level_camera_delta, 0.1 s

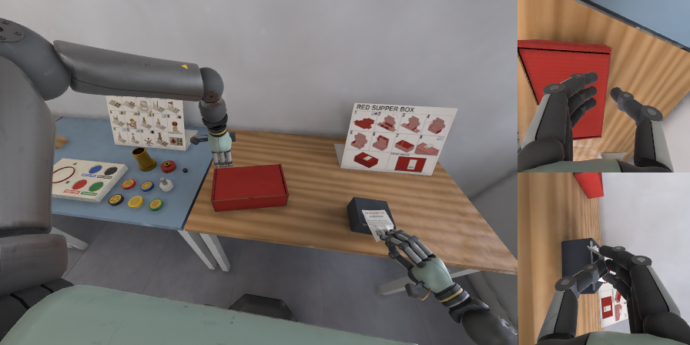R 399 528 205, -41 9 91, 2 -99 11, 0, tips 0 -6 144, 23 3 146, 0 8 146, -23 2 146. L -135 474 496, -2 99 15, -10 -15 98, 20, tips 0 19 145, 23 -18 147, 0 -18 147, -23 -18 147. Base. Camera 632, 0 75 67, 100 0 0

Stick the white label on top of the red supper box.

R498481489500500500501t500508496i500496498m500493497r500496498 L500500500500500500501t500500500i500500500m500500500r500500500 B500500500
